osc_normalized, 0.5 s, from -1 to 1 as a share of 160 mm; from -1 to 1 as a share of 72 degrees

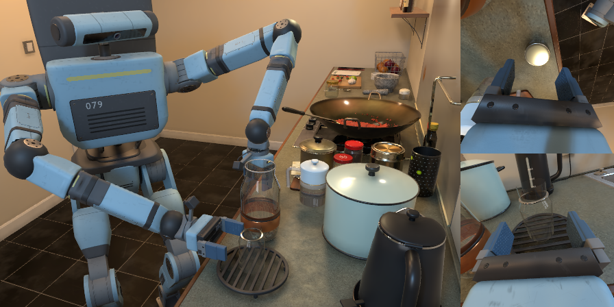R 750 161 81, 76 65 0, 65 -76 0, 94. L 504 366 81, 1 0 -100, -96 -26 -1, 72. Camera 1445 -132 640, -84 36 -40, 41 91 -3

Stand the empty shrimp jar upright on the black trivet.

[-0.274, -0.243, 0.195, 0.000, 0.000, 0.000, -0.99, -0.098, -0.031, 0.665, 0.000, 0.000, 0.000, -0.53]
